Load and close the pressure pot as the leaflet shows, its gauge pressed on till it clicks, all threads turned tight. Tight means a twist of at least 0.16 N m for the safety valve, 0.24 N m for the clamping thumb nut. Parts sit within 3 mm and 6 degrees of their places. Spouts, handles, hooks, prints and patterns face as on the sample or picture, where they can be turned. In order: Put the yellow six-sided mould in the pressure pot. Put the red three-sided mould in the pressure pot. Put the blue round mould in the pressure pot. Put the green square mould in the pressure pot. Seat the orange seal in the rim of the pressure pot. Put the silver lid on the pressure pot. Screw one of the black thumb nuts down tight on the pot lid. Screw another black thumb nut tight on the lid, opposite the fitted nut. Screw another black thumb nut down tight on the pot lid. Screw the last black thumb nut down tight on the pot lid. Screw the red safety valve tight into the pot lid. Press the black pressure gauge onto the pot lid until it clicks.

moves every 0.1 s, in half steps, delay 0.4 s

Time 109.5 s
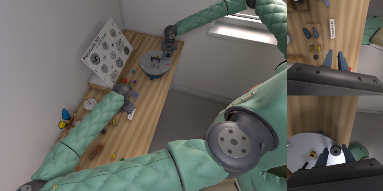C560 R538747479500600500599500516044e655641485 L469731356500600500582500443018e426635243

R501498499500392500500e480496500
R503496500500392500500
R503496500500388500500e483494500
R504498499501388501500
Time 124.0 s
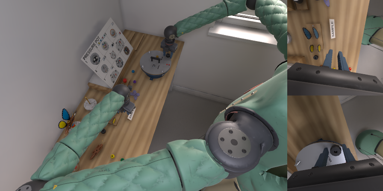C560 R538747479500600500595500470044e656643485 L469731356500600500582500443018e426635244

R503498500501384501500e480492500
R504498499500386500500
R501496499500386500500
R501498499500386500500e480496500
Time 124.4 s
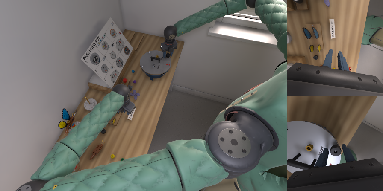C560 R538747479500600500586500551044e655640485 L469731356500600500582500443018e426634244

R503498500500386500500
R503496500500388500500e480494500
R503498500500384500500
R503496500501386501500e483496500
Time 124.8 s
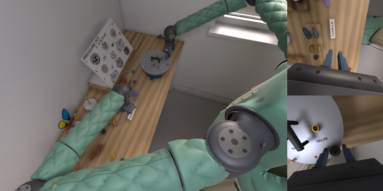C560 R538747479500600500519500598044e653638485 L469731355500600500582500443018e426634244

R504498499500388500500
R503496500500386500500e483494500
R503498500500386500500
R503498500500386500500
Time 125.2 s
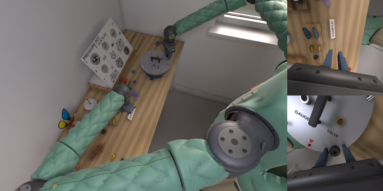C560 R538747479500600500440500580044e652635485 L469731356500600500582500443018e426634244

R504498499500386500500e483496500
R503496500500386500500
R503496500500388500500
R501496499500418500500
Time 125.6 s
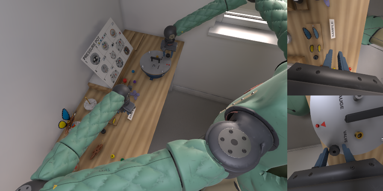C560 R538747479500600500400500510044e651634485 L469731356500600500582500443018e426634244

R504500499500464500500
hold
R503498500500500500460
R501496499500500500460
